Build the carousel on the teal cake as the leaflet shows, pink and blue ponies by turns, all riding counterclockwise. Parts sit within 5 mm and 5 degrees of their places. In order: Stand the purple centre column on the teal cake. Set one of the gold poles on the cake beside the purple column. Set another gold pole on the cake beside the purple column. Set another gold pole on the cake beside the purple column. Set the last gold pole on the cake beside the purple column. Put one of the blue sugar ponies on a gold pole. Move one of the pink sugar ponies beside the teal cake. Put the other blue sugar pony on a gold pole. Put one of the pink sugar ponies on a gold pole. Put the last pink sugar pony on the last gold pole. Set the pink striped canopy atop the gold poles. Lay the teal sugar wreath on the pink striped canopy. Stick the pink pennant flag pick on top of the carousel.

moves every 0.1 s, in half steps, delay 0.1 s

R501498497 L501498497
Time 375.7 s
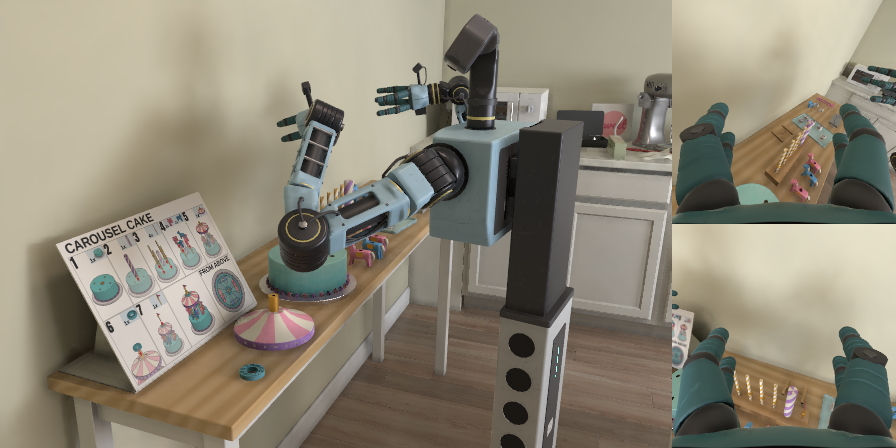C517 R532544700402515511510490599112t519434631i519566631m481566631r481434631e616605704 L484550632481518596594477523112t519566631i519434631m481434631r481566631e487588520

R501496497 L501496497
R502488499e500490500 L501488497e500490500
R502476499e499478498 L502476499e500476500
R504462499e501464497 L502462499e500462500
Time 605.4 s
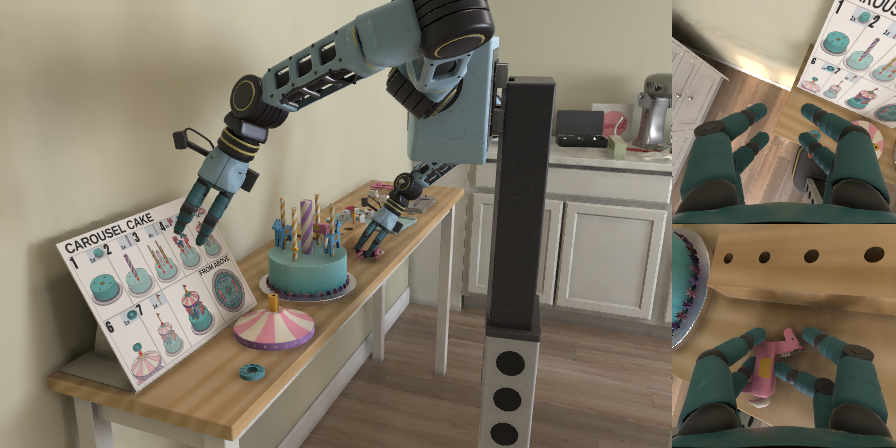C517 R521647680443581484514529595037t519474631i519527631m481495621r481464631e606550675 L446569482450587501501500600034t519525631i519475631m481475631r481525631e537491450

R502488499e502490506
R502494499
hold
hold
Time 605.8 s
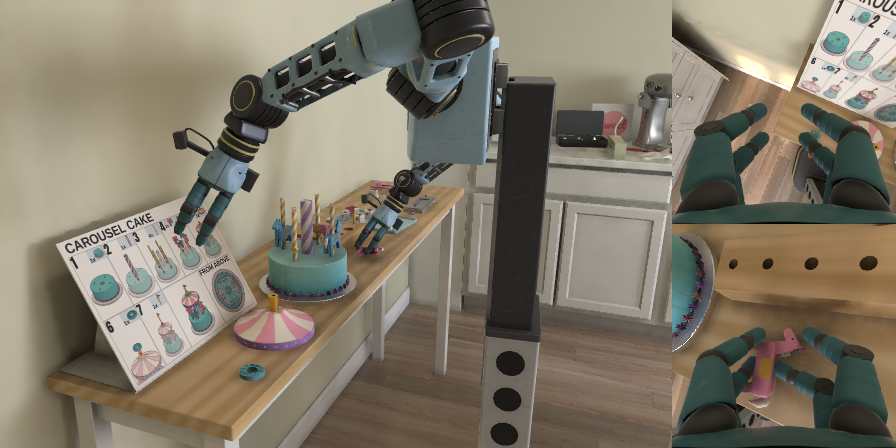C517 R521645680443581484514529595037t519474631i519527631m481495621r481464631e607549675 L446569482450587501501500600034t519525631i519475631m481475631r481525631e537491450

R501498502503498501500
R501494504507496502500
R504492507513494502500
R504490507518494502500
R503488509520492504500
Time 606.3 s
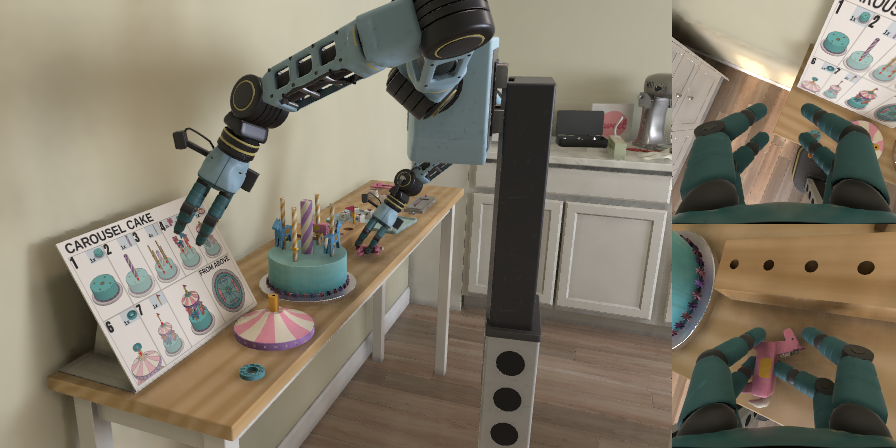C517 R521644680443581487512524596037t519474631i519527631m481495621r481464631e607547676 L446569482450587501501500600034t519525631i519475631m481475631r481525631e537491450

R504486511524490502500
R504484511528486503500
R506482513533486504500
R507482514535486505500
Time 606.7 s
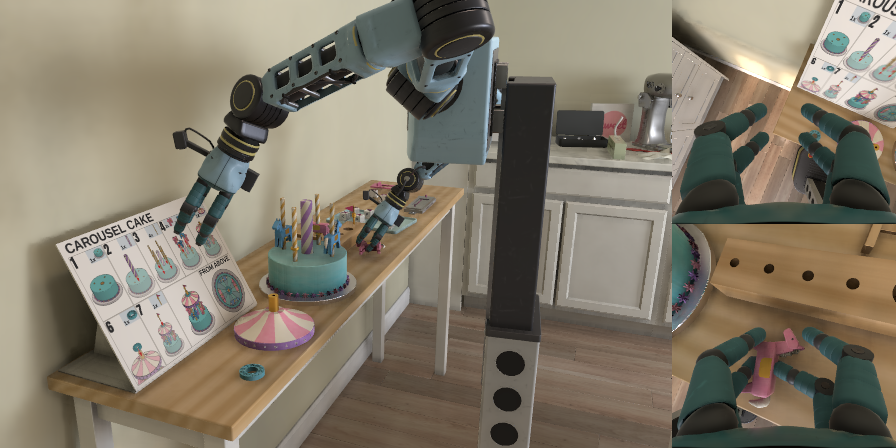C517 R522642683442581496503507600037t519474631i519527631m481494621r481464631e610546675 L446569482450587501501500600034t519525631i519475631m481475631r481525631e537491450

R507482514536486507500
R507482514537484504500
R507484514537484504500
R507486514537484504500
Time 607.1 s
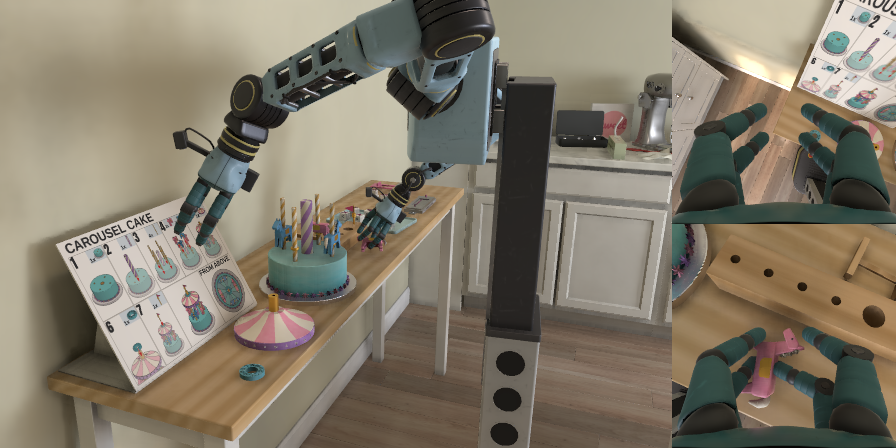C517 R523639686439579509494485599037t519474631i519527631m481494621r481464631e615549667 L446569482450587501501500600034t519525631i519475631m481475631r481525631e537491450

R507488514535486505500
R507488514535486505500e520526442
R508490512536484507500e518528437
R508492512538484506500e516528435
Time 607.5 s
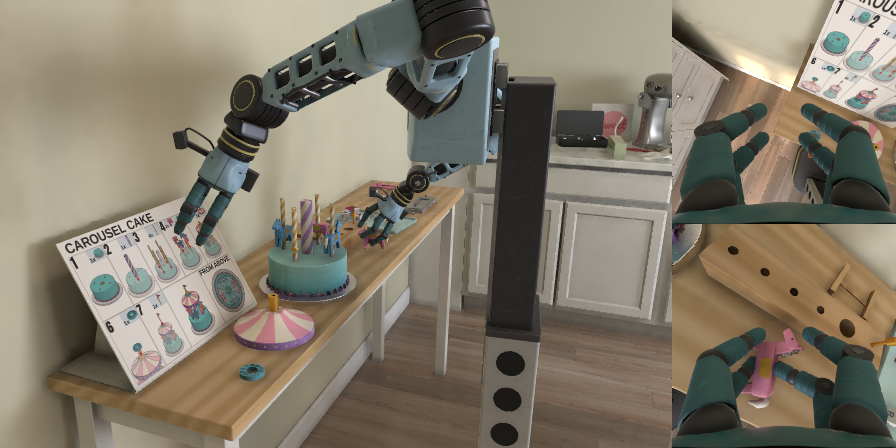C517 R524637688435574519486464592037t519474631i519527631m481494621r481464631e619553658 L446569482450587501501500600034t519525631i519475631m481475631r481525631e537491450

R508494512537484504500e512526441
R508496512537486504500e508522449
R508498512537486504500e505520454
R509500514536486507500e503516459
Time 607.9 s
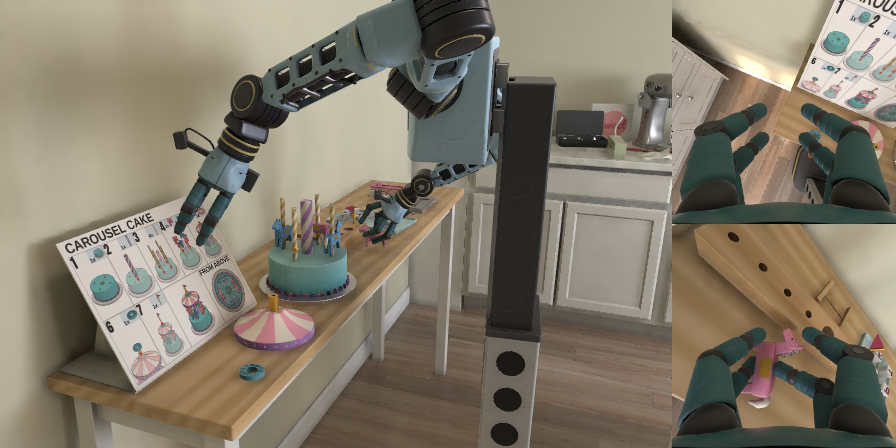C517 R525636690432568528480446582037t519474631i519527631m481494621r481464631e621557649 L446569482450587501501500600034t519525631i519475631m481475631r481525631e537491450

R509500514535484505500e501514466
R511500513535484505500
R511502513537484504500
R511502513537486504500
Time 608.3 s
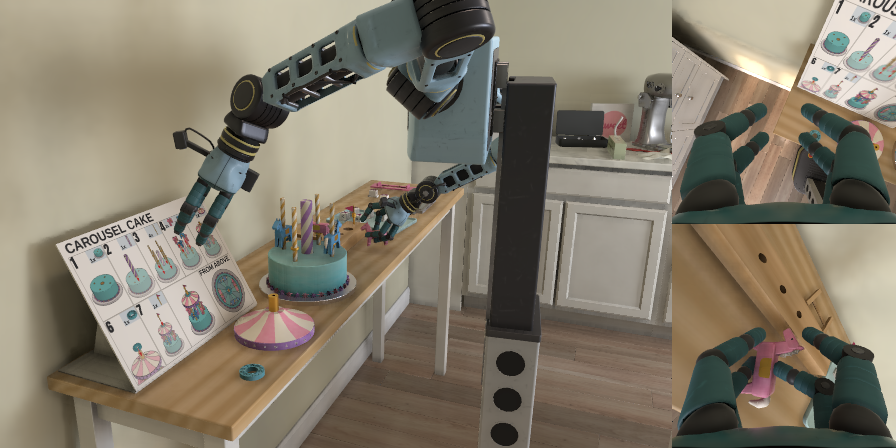C517 R526635693426557535474427564037t519474631i519527631m481494621r481464631e621559644 L446569482450587501501500600034t519525631i519475631m481475631r481525631e537491450

R510504511537486504500
R510504511535484505500
R510504511535484505500
R511504513535486505500
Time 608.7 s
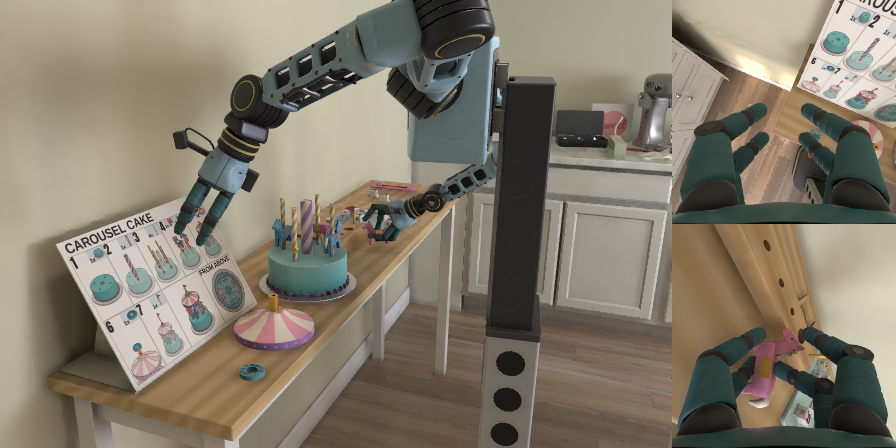C517 R528636695422548539471416546037t519474631i519527631m481494621r481464631e620560643 L446569482450587501501499600034t519525631i519475631m481475631r481525631e537491450

R511504513534486505500
R510506511528488503500e492508507
R508504510526490502500
R507504508522492501500
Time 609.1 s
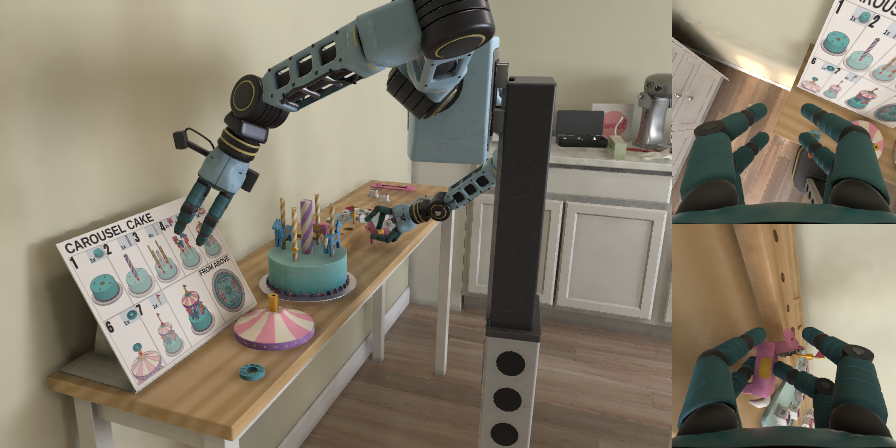C517 R529636697417538541471408526037t519474631i519527631m481494621r481464631e619562643 L446569482450587501501499600034t519525631i519475631m481475631r481525631e537491450

R506502506518494502500
R506502504513494502500
R504502505509496501500
hold
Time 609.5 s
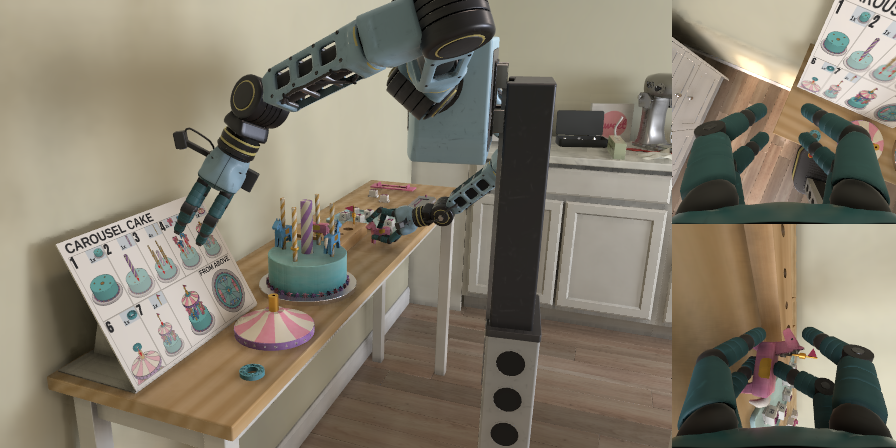C517 R530637698415533541471405515037t519474631i519527631m481494621r481464631e618563644 L446569482450587501501500600034t519525631i519475631m481475631r481525631e537491450

hold
hold
R502504499504500507500
R502506499510500511500
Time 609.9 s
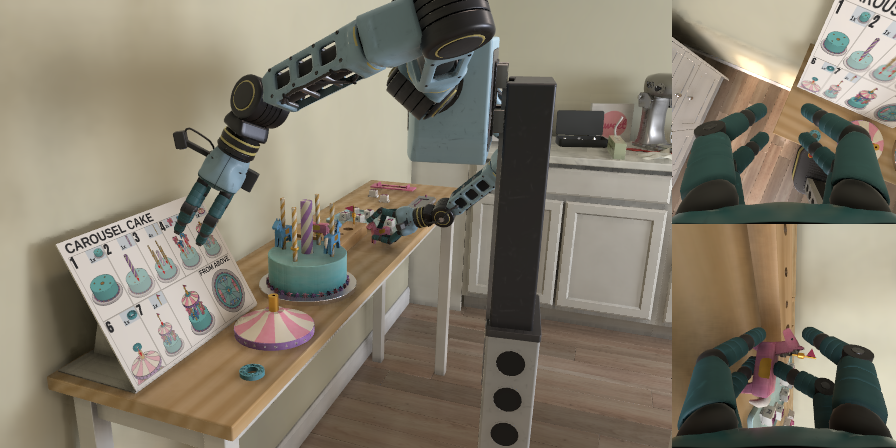C517 R530637699414530541473405513037t519474631i519527631m481494620r481464631e617563644 L446569482450587501501500600034t519525631i519475631m481475631r481525631e537491450

R503508497511500513500e482518502
R504508499510500511500e483514506
R502508499507500508500e487510506
R501508502
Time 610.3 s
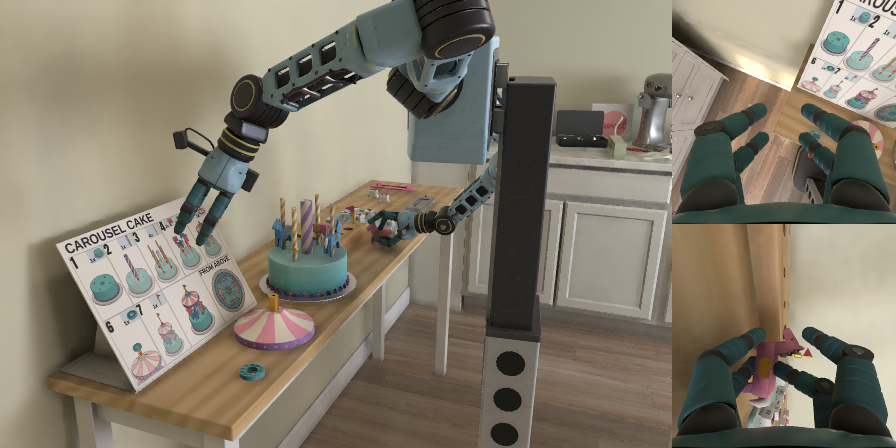C517 R531638698412522543480402507037t519474631i519527631m481494620r481464631e614566644 L446569482450587501501499600034t519525631i519475631m481475631r481525631e537491450

hold
R502502499
hold
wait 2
Rm500503502r500496500
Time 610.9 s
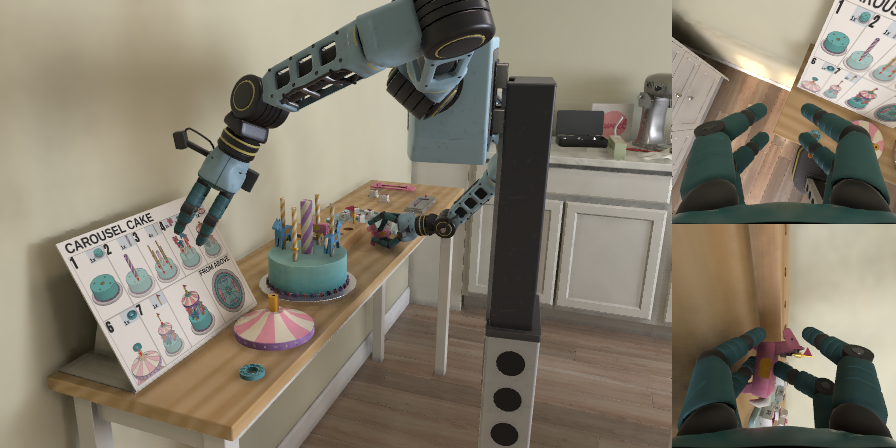C517 R531639698412521543480402507037t519474631i519527631m481494620r481464631e614566644 L446569482450587501501500600034t519525631i519475631m481475631r481525631e537491450

hold
Rm500503502r500496500
Rm500503502r500496500
Rm500503502r500496500
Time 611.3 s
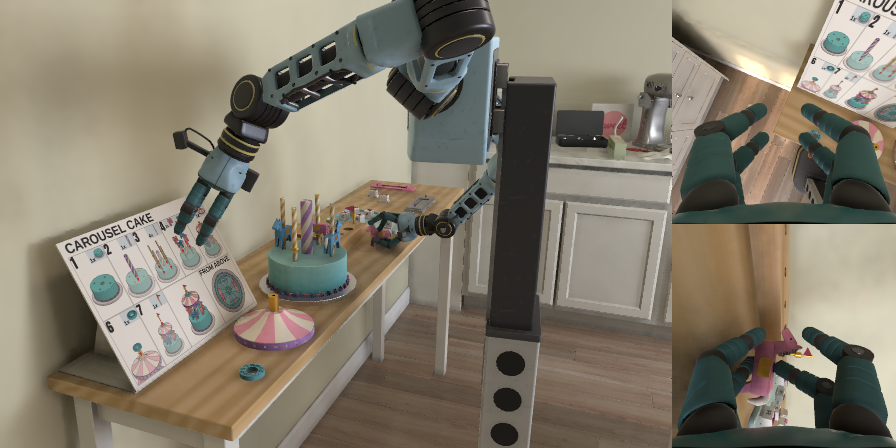C517 R531639698412521543480402507037t519474631i519527631m481497622r481460631e614566644 L446569482450587501501500600034t519525631i519475631m481475631r481525631e537491450

Rm500503502r500496500
Rr500497500
Rm500502502
hold
Rm500502501
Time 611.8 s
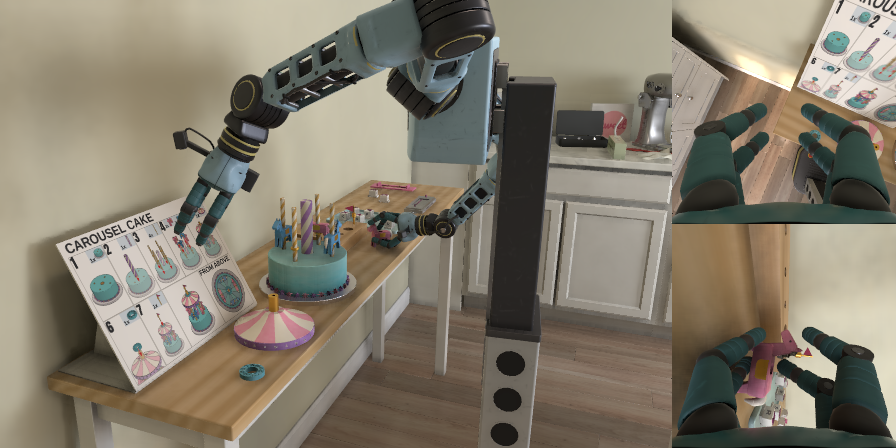C517 R531639698412521543480402507037t519474631i519527631m481501625r481456632e614566644 L446569482450587501501500600034t519525631i519475631m481475631r481525631e537491450

Rm500502501
Rm500502501
hold
Rm500504504
R505500496m500504504
R512500492m500504504
R518500485m500503503
R522500484
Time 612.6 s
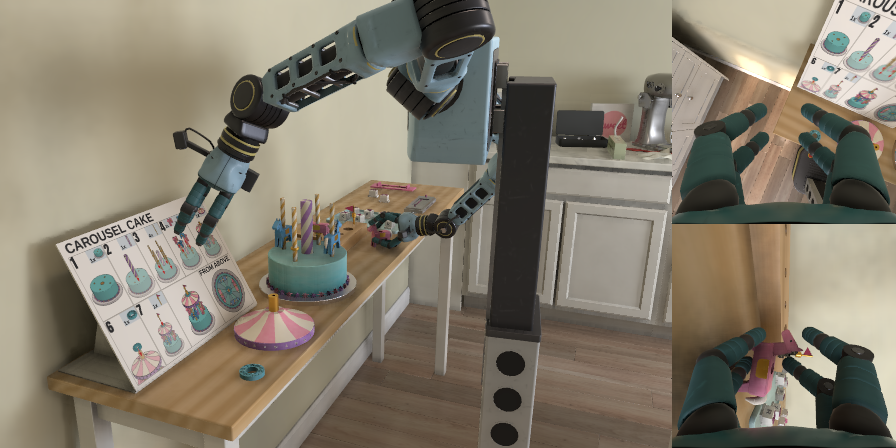C517 R532639697412522543480402507037t519474631i519527631m481507630r481456632e615566643 L446569482450587501501500600034t519525631i519475631m481475631r481525631e537491450

R527498480
R528496478
R526480478
R521464482
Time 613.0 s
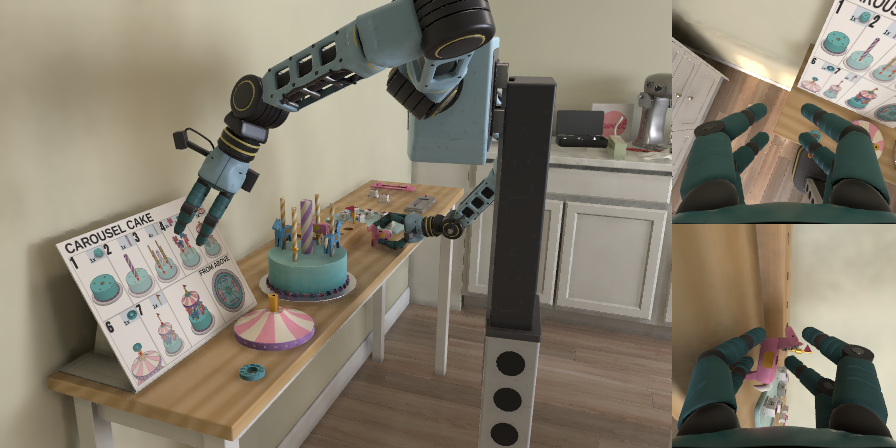C517 R536638694412522543479402507037t519474631i519527631m481508631r481456632e618563641 L446569482450587501501500600034t519525631i519475631m481475631r481525631e537491450

R517448488
R512444492
R507460496
hold
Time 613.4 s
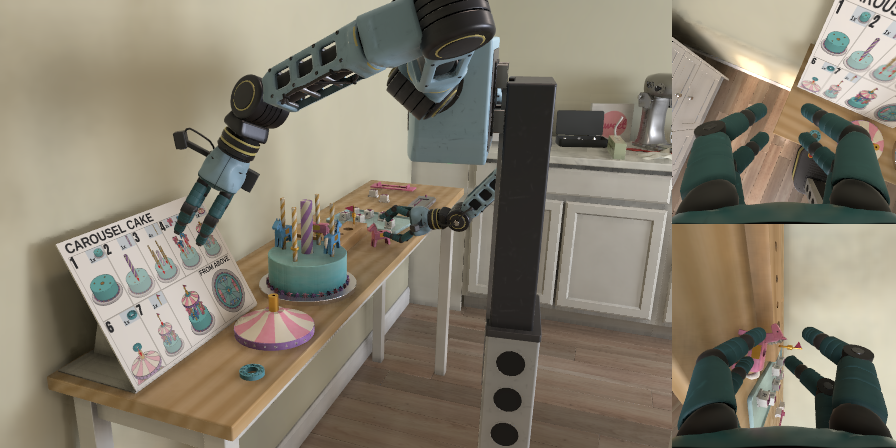C517 R539629691412522543479402507037t519474631i519527631m481508632r481456632e624557638 L446569482450587501501500600034t519525631i519475631m481475631r481525631e537491450

R500494500
hold
hold
R491498499490500501500t500502500i500497500m500514500r500505500
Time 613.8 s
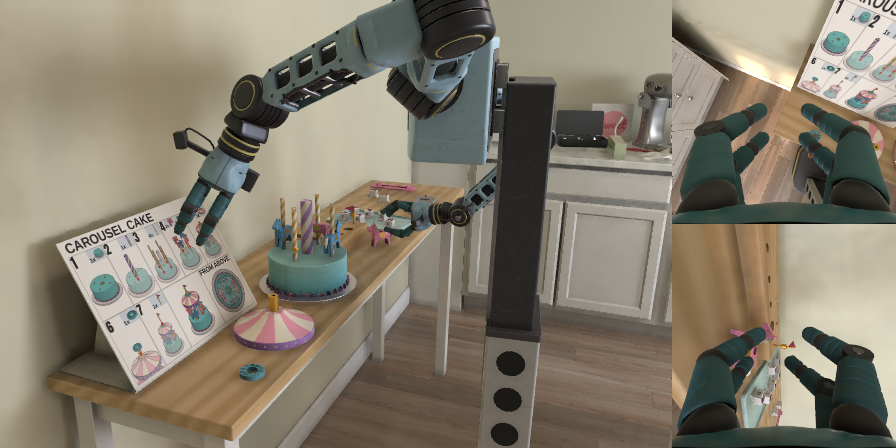C517 R539628691412522543480402507037t519474631i519527631m481508632r481456632e624556638 L446569482450587501501500600034t519525631i519475631m481475631r481525631e537491450

R480498496478502503500m500516500r500511500
R464494493462504507500
R454492490452506508500r500511499
R447488487445506506500r500512499
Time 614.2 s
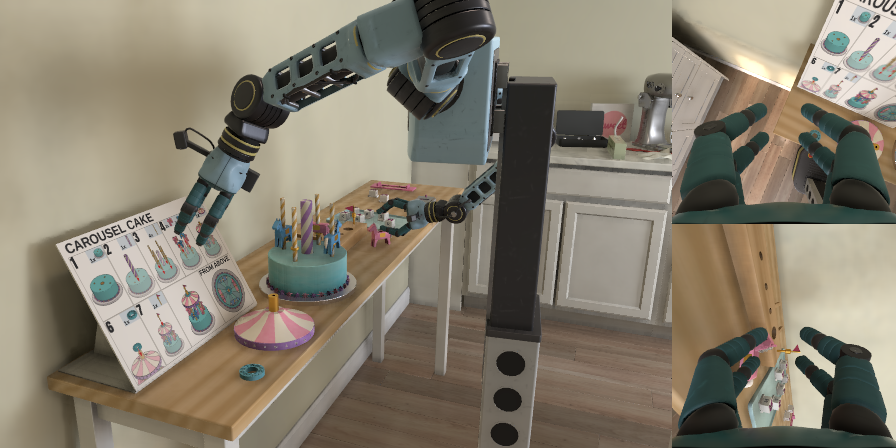C517 R533627690413528540483406529032t519476631i519524631m481523632r481468631e624555641 L446569482450587501501500600034t519525631i519475631m481475631r481525631e537491450

R446488485441508506500t500502500i500496499m500498499r500502500
R445486483440508504500t500506498i500490497m500491497r500506499
R447484482440510504500t500499500i500501500m500501500r500504500
R449482481439510502500t500498500
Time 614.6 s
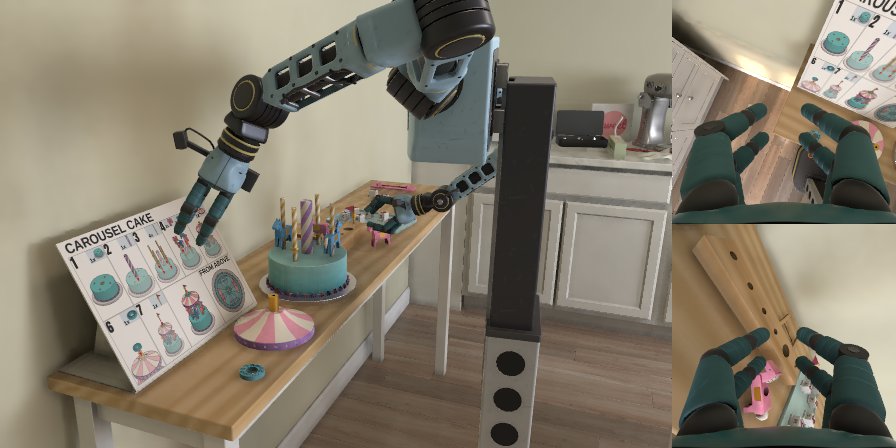C517 R524625687414539533488422562026t519478630i519520630m481520630r481474631e624554646 L446569482450587501501500600034t519525631i519475631m481475631r481525631e537491450

R451482481441512499500t500497501m500505501
R453484480440514497500
R455484479442516497500i500501500
R459482478444518496500
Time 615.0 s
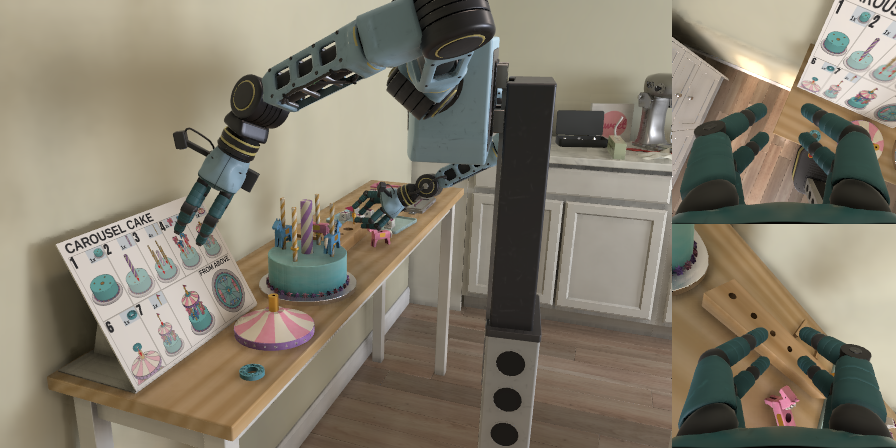C517 R516623683417549525493446584032t519476631i519524631m481524631r481475631e623555647 L446569482450587501501500600034t519525631i519475631m481475631r481525631e537491450

R461482478443520494500
R463482479444522492500
R466484480446522489500
R470486481447524487500
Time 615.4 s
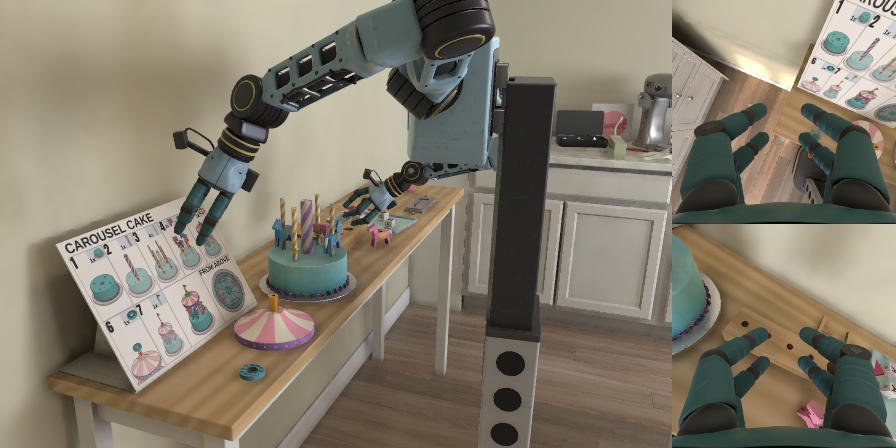C517 R510620679422560517503476597032t519476631i519524631m481524631r481476631e618564639 L446569482450587501501500600034t519525631i519475631m481475631r481525631e537491450

R473486482448526484500
R478488484449530481500
R481490488451532481500
R485492488455534479500
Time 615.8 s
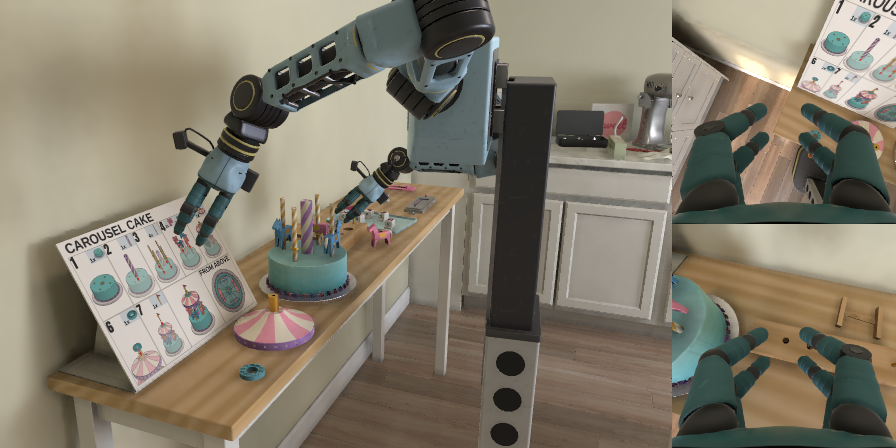C517 R505618675432573508521509597032t519476631i519524631m481524631r481476631e610572634 L446569482450587501501500600034t519525631i519475631m481475631r481525631e537491450

R488494489456536477500
R491496492460538476500
R497496497462540475500
R500498500466544474500
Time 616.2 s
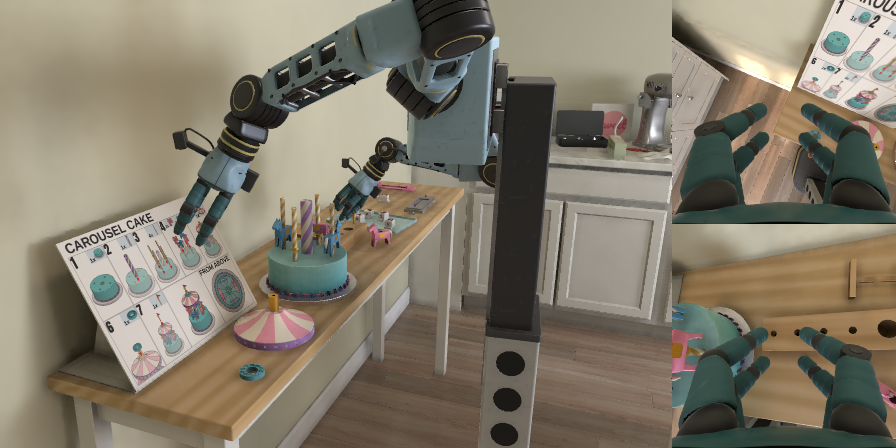C517 R504618674445584503545526585032t519476631i519524631m481524631r481476631e601577634 L446569482450587501501500600034t519525631i519475631m481475631r481525631e537491450

R505502502469546472500
R508504506473546471500
R511506507475548470500e455514517
R515506512480550471500e470506536
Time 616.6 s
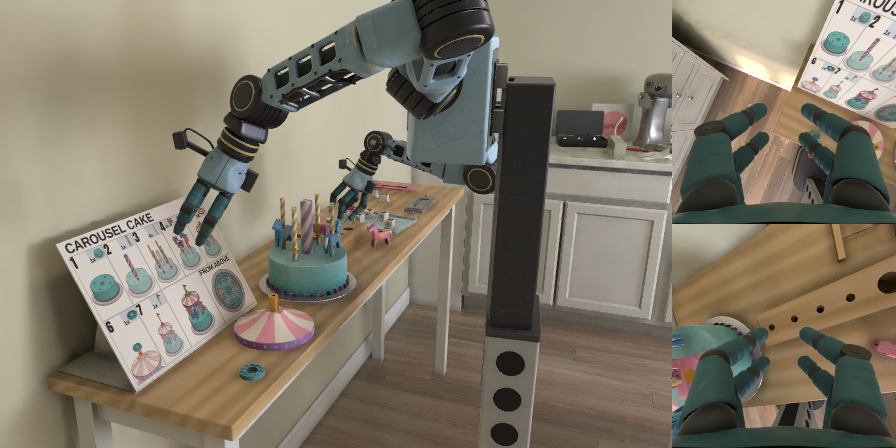C517 R505619674459591502569529567032t519476631i519524631m481524631r481476631e593581635 L446569482450587501501500600034t519525631i519475631m481475631r481525631e537491450

R518506515484552472500e481498551
R522508520488552472500e490492558
R524510521490552472500e491488560
R526510525495554472500e491486560
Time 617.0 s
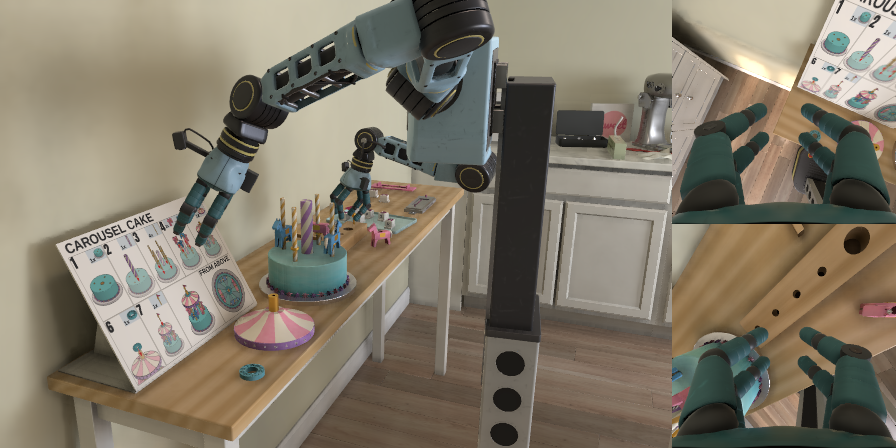C517 R509620677476597505590520540032t519476631i519524631m481524631r481476631e590580644 L446569482450587501501499600034t519525631i519475631m481475631r481525631e537491450

R528510526497554473500e491484560
R529510528502554474500e492482558
R531510529504556475500e492478556
R533508533509556476500e493476553
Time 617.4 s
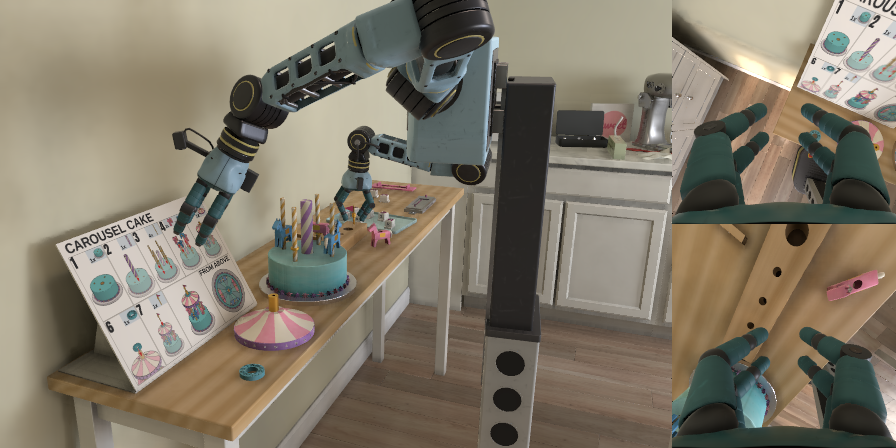C517 R514622683497599510600503504032t519476631i519524631m481524631r481476631e589577654 L446569482450587501501499600034t519525631i519475631m481475631r481525631e537491450

R535508535511556477500e493476553
R535508535514554478500e492476551
R535506535516554480500e490474550
R536504536519554481500e491472548
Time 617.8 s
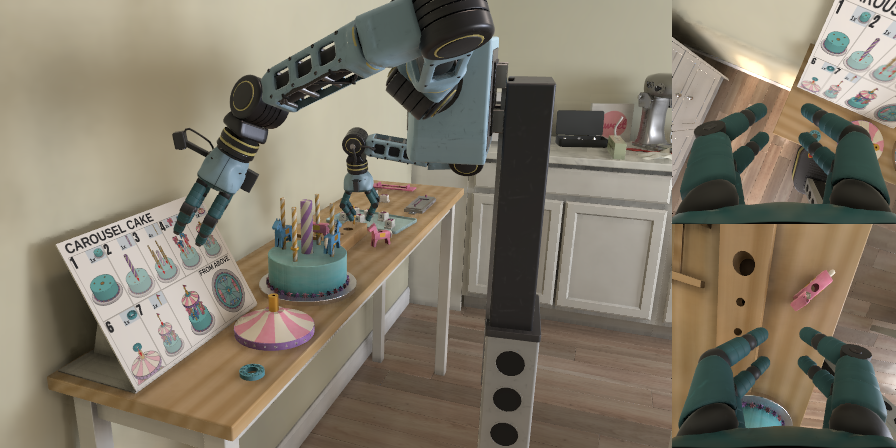C517 R521624689514597517595491471032t519476631i519524631m481524631r481476631e588573663 L446569482450587501501500600034t519525631i519475631m481475631r481525631e537491450

R536504536521554482500e488470546
R536502536524554483500e488470544
R538500536526552483500e487470542
R538498536528552484500e486472539
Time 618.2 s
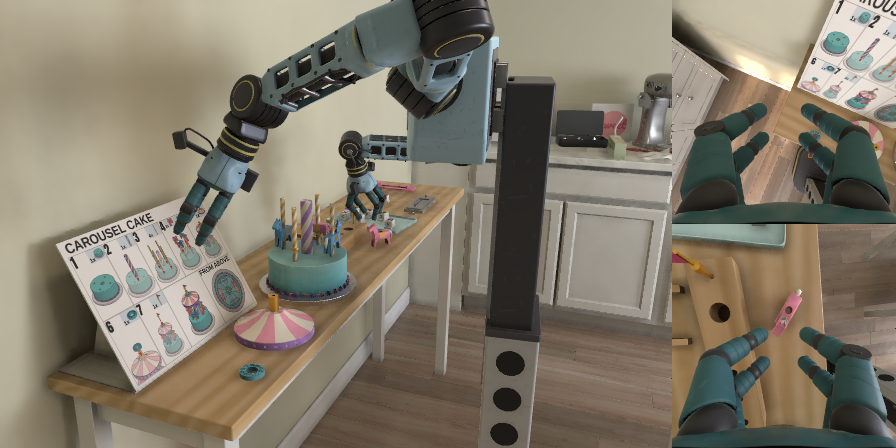C517 R526624695529593523582489444032t519476631i519524631m481524631r481476631e586568670 L446569482450587501501500600034t519525631i519475631m481475631r481525631e537491450

R537496534531550485500e485472537
R536494532532546487500e486470534
R533492529530542490500e486470532
R527494523523532492500e489476525
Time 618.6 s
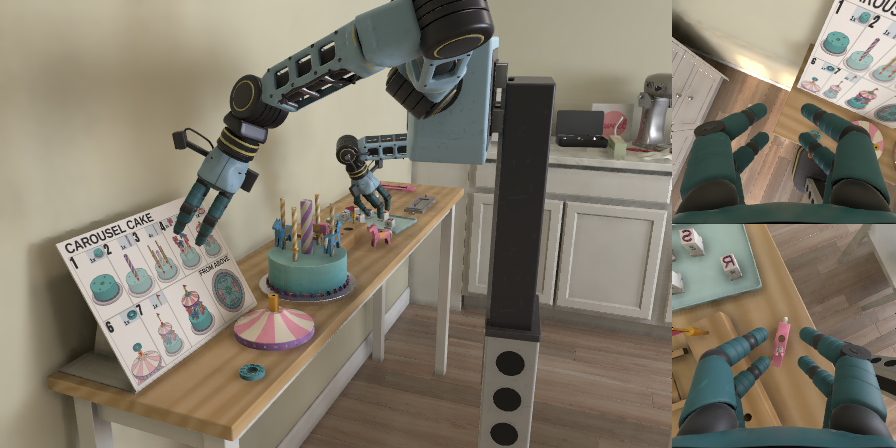C517 R532623701544585530562495422032t519476631i519524631m481524631r481476631e583563677 L446569482450587501501500600034t519525631i519475631m481475631r481525631e537491450

R520494514515522495500e491484518
R511496507508512497500e495492510
R505498502504506499500
hold
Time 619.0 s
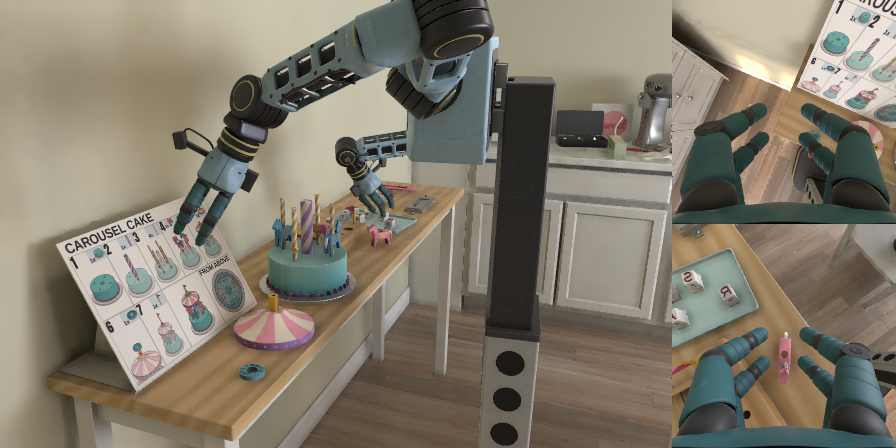C517 R535622703549582531553500415032t519476631i519524631m481524631r481476631e582561679 L446569482450587501501500600034t519525631i519475631m481475631r481525631e537491450

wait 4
R504500499
hold
hold
hold
